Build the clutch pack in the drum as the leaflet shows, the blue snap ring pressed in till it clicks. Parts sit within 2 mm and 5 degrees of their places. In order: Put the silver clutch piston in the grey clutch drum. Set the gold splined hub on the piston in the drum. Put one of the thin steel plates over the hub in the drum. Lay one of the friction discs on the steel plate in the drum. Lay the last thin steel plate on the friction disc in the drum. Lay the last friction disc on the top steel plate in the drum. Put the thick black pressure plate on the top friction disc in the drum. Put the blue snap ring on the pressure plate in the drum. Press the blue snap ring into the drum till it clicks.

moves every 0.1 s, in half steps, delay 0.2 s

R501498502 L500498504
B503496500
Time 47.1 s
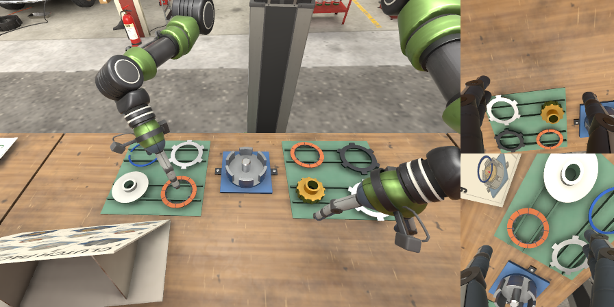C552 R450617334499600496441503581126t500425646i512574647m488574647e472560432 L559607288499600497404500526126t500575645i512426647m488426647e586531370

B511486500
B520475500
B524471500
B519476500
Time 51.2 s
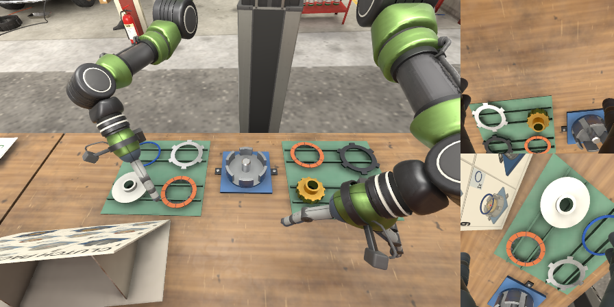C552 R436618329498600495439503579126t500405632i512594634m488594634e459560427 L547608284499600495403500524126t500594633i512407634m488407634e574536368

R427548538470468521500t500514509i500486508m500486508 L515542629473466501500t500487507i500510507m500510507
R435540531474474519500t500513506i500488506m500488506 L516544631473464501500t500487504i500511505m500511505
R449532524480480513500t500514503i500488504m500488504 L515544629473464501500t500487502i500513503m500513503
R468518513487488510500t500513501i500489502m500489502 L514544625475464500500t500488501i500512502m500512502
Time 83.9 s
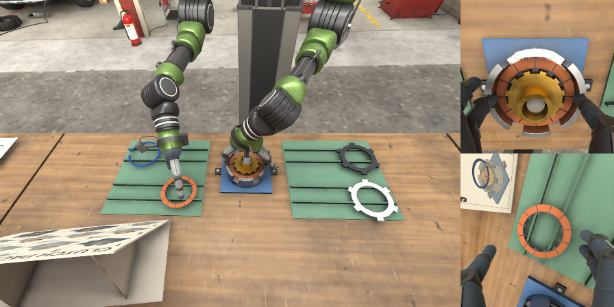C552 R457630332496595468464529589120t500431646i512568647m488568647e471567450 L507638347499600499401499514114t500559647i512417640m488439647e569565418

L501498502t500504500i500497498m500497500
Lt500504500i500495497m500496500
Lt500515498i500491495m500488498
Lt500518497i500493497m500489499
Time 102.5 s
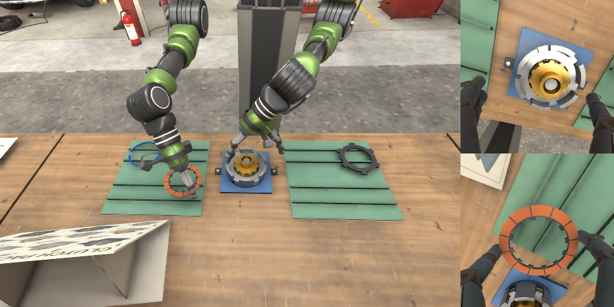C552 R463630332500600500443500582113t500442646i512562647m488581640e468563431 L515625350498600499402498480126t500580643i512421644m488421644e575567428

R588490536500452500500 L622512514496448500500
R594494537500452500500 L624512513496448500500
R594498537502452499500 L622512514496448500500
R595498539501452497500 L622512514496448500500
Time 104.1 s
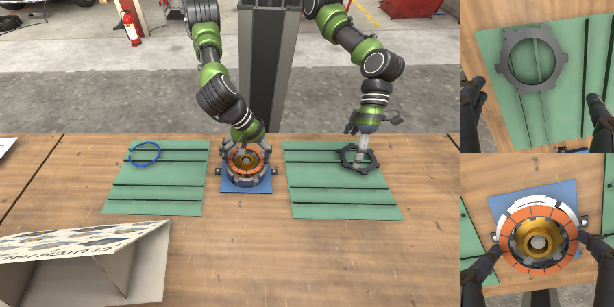C552 R508631349501600500401501514113t500442646i512562647m488581640e477565437 L592632357500600491476491403126t500579643i512421644m488421644e576565462

R499498503
hold
hold
hold
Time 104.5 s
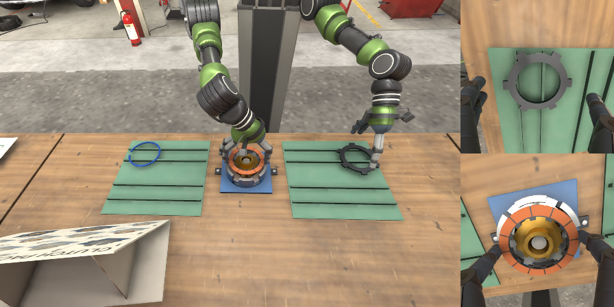C552 R508631349500600500401500514113t500442646i512562647m488581640e477565436 L600633358501599490487490401126t500579643i512421644m488421644e573565461

hold
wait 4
R500500500502500499500 L500510496505500502500
R501502497504502500500 L501520490510500501500
R501506497 L503528485515500503500
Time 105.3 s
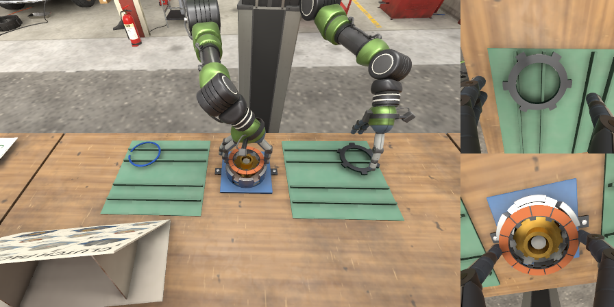C552 R508631349500600500401500514113t500442646i512562647m488581640e477565437 L600633358502599490487490401126t500579643i512421644m488421644e573565461

R500512500 L501530486515500503500
R499516503 L501532490
R499518503 L501532497
R499518503 L500530500503500501500
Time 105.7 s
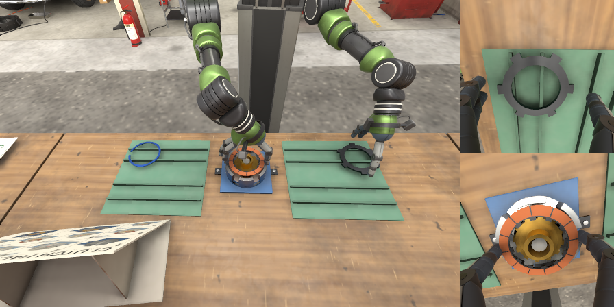C552 R508632348500600502401500515113t500442646i512562647m488581640e478564435 L600637356501600497487497401126t500579643i512421644m488421644e575566456

R499518503 L499528503
L498520501
hold
R500502500 L500504500
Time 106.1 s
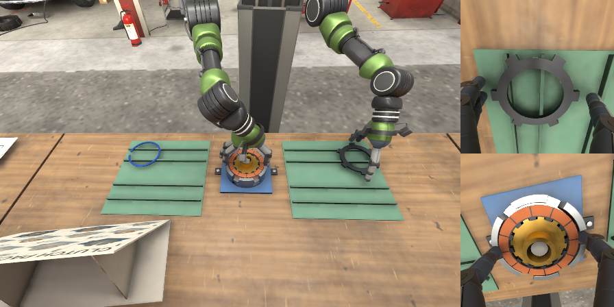C552 R508635349500600502401500515113t500442646i512562647m488581640e478564435 L600643355500600500487500401126t500579643i512421644m488421644e576567453

hold
hold
hold
Rt500504500i500494501m500502499 Lt500493503i500509503m500507503
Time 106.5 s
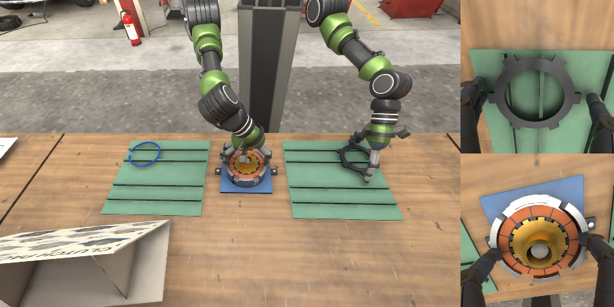C552 R508636349500600502401500515113t500442646i512562647m488581640e478564434 L600644355500600500487500401126t500579643i512421644m488421644e576567453

Rt500501500i500500501m500499500 Lt500489503i500512503m500511503
Rt500498500i500501500m500501499 Lt500490502
Rt500497500i500502500m500503498 Li500506501m500502501
Rt500495500i500503500m500506497 Lt500499500i500502500m500502501
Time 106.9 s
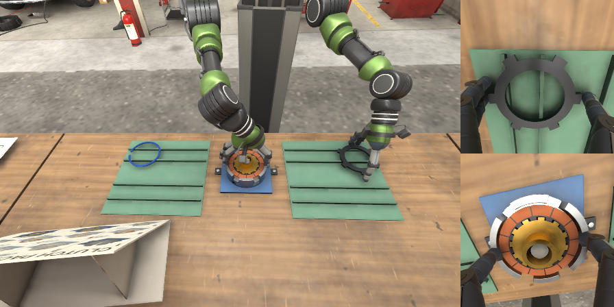C552 R508636349500600502401500515114t500441646i512564647m488581640e478564434 L600644355500600500487500401126t500572645i512430646m488428646e576567453

Rt500488500i500511499m500511495 Lt500491503i500506502m500510503
Rt500481498i500511499 Lt500482504i500512503m500518504
Rt500481496i500508499m500505498 Lt500475505i500518504m500524505
Rt500491497m500499500 Lt500476504i500514502
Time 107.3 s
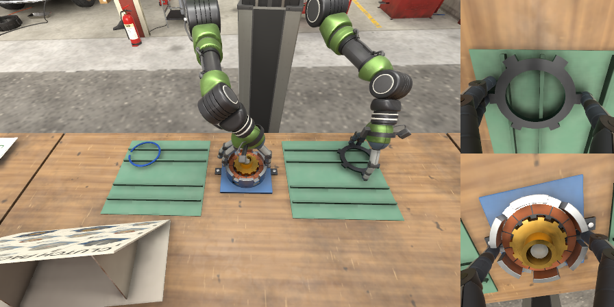C552 R508636349500600502401500515126t500433646i512571646m488590636e478564434 L600644355500600500487500401120t500569646i512436648m488428646e576567452

Rt500500499m500496502 Lt500476504i500514502m500526505
Rt500503501m500495503
Rm500494504 Li500513501
Rm500494505
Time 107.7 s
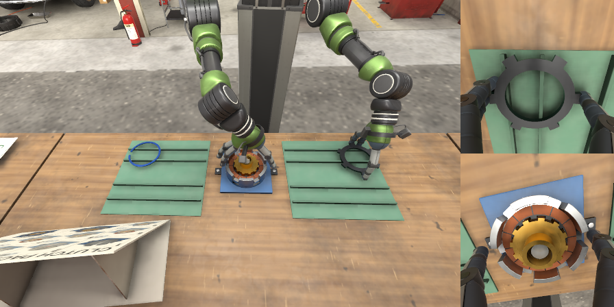C552 R508636349500600502401500515126t500421644i512576645m488590636e478564434 L600644355500600500487500401117t500567646i512439649m488428646e576567453

Rm500493505
Rm500493505
Rm500493504
Rm500495503
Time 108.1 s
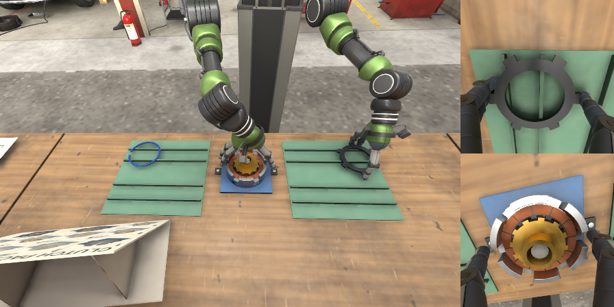C552 R508636349500600502401500515126t500422644i512576645m488583642e478564434 L600644355500600500487500401117t500567646i512439648m488428646e576567453

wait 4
R498500501
hold
hold
R499498503
hold
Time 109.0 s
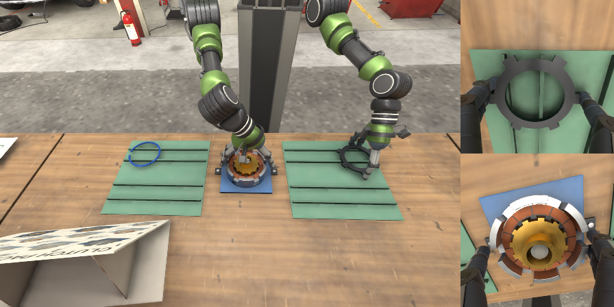C552 R508636349500600502401500515126t500422644i512576645m488577645e478564434 L600644355500600500487500401117t500567646i512439648m488428646e576567453

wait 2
Lt500478504i500496501
Li500488497
Lt500479504i500484495
Li500484494m500528505
Li500485493
Li500487493
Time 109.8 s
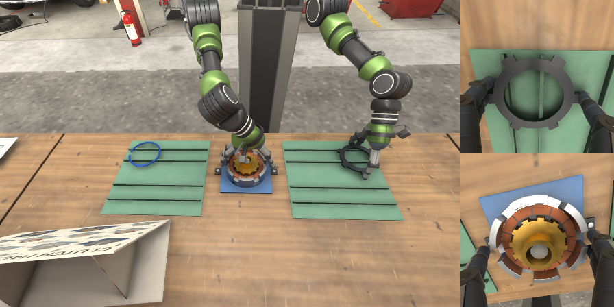C552 R508636349500600502401500515126t500422644i512576645m488577645e478564434 L600644355500600500487500401121t500566647i512430646m488427645e576567453

Li500490494
Lt500481503i500493497m500529505
hold
hold
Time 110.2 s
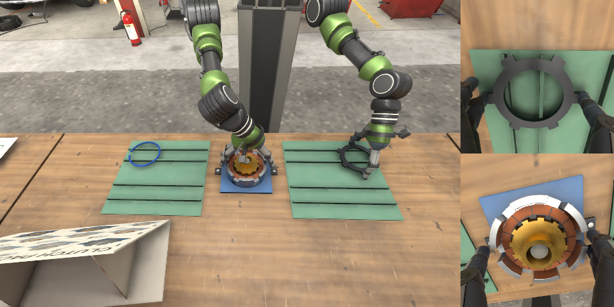C552 R508636349500600502401500515126t500422644i512576645m488577645e478564434 L600644355500600500487500401126t500566647i512413639m488427645e576567453

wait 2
R498474501t500507501i500494501m500494501 L494480501500504500500
R495450503 L487462501500510500500
R476428506498506501500t500504501i500496501m500496501 L470438499500522500500
R451428516494512501500t500503501i500497501m500496501 L451426498500534500500
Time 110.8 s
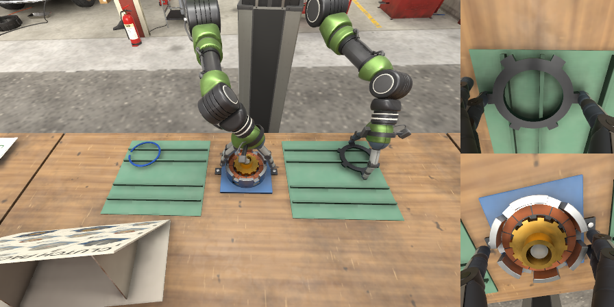C552 R508636349500600502401500515126t500424645i512575646m488576646e478564434 L600643355500600500487500401126t500566647i512409638m488427645e576567453

R415450524489522501500t500509503i500493502m500492503 L432424497500542500500
R386478529488530502500t500501500i500500499m500499500 L416432497500548500500
R366500535485536502500t500504501i500497501m500496501 L406450495500550500500
R359510535485538502500t500496498i500503499m500502499 L400466494500552500500
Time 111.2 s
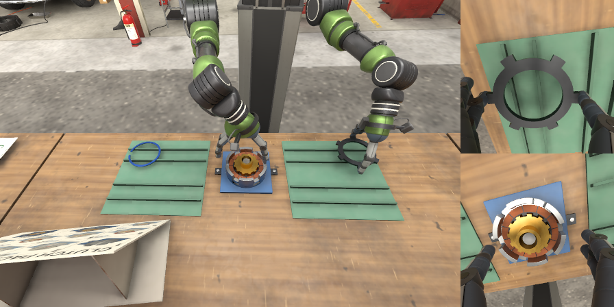C552 R502625350500600499402500520121t500431646i512569647m488569647e476566440 L594634354500600500472500404126t500566647i512409638m488427645e577567455

R358514538485538502500 L395480492501552502500
R359514535484538504500 L390490492501552502500
R360514537484540504500 L388496491499552503500
R359514535484540504500 L386498492499552503500
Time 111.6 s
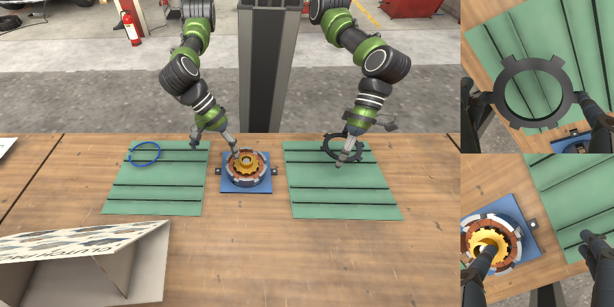C552 R481626355499600491408502539121t500431646i512569647m488568647e473568453 L579627353501600500447500415126t500566647i512409638m488427645e580567454

R359514535484540504500 L386498492499550503500
R359514535484538504500 L384498493501550502500
R360514537484538504500 L385498491501550502500
R360514537484538504500 L385498491501552502500
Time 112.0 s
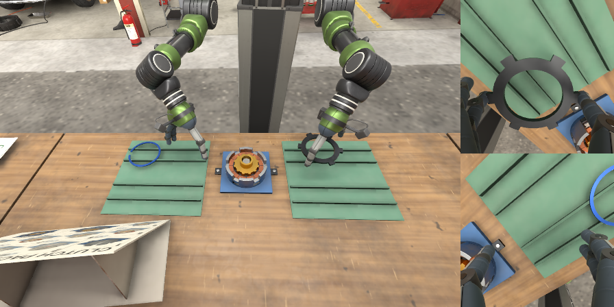C552 R458628360495598483418505558123t500429645i512570647m488569647e473568461 L561627352500600500425500434126t500566647i512409638m488427645e582567450

R364514535483538503500 L385498491499552503500
R370514533486536503500 L385496491499552503500
R390510529488530502500 L385496491498552501500
R416508522490524503500 L386496492500552500500
